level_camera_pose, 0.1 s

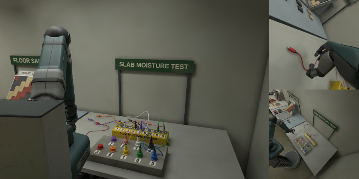R -363 525 951, 14 99 8, -39 -2 92, 21, tips 17 22 107, 17 71 108, 7 44 74. Base. Camera 597, 0 25 97, 100 0 0
R409631488514599508461498592021t500500500i500500500m500500500 B500500500

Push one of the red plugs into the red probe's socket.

R399635486512599507455499589019i500498500
